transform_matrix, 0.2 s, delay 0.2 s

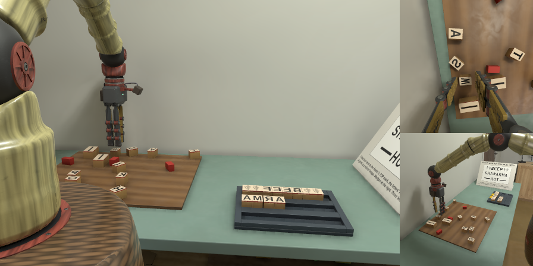R 795 -86 75, -2 0 -100, -96 29 2, 44. Base. Camera -392 -195 386, 96 -14 -25, -14 -99 0
matrix: -0.295 -0.955 -0.018 0.795 -0.956 0.295 0.001 -0.086 0.004 0.018 -1.000 0.075; gripper: 0.044
base: 0.000 0.000 0.000

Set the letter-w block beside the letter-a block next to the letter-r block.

matrix: -0.295 -0.955 -0.010 0.797 -0.955 0.295 0.005 -0.086 -0.002 0.011 -1.000 0.075
